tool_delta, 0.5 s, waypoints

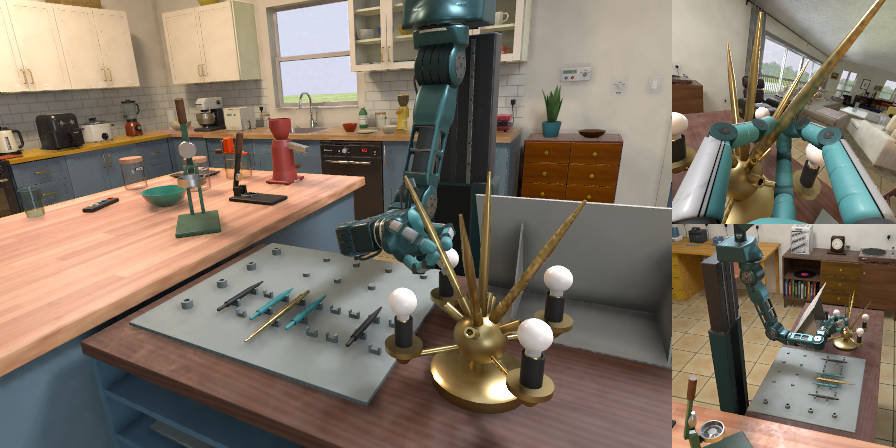R 139 263 636, 25 -11 -96, -91 31 -27, 5, tips 0 -19 152, 6 3 150, -5 3 150. Base. Camera 481, -2 31 95, 100 6 0

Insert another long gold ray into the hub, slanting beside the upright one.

R478499506500498501520t500537472i479475478m519477481 B499500500
